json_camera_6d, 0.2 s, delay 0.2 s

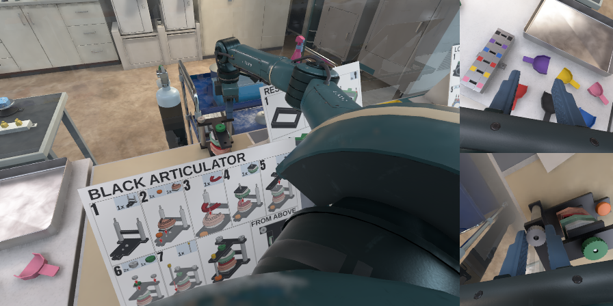R -3 -141 775, 1 73 69, 13 68 -72, 24. L -641 229 164, -39 12 91, 83 -39 40, 43. Base. Head -49 43. Camera 1419, 0 -73 -69
{"right": {"position": [-0.003, -0.141, 0.775], "rotation": [0.991, -0.099, 0.092, 0.134, 0.680, -0.720], "gripper": 0.024}, "left": {"position": [-0.641, 0.229, 0.164], "rotation": [-0.398, -0.916, -0.054, 0.831, -0.385, 0.402], "gripper": 0.043}, "base": [0.000, 0.000, 0.000], "head": [-0.852, 0.756]}

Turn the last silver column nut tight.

{"right": {"position": [-0.004, -0.140, 0.774], "rotation": [0.977, -0.153, 0.149, 0.213, 0.671, -0.710], "gripper": 0.039}, "left": {"position": [-0.641, 0.230, 0.164], "rotation": [-0.399, -0.916, -0.054, 0.831, -0.385, 0.402], "gripper": 0.043}, "base": [0.000, 0.000, 0.000], "head": [-0.850, 0.756]}
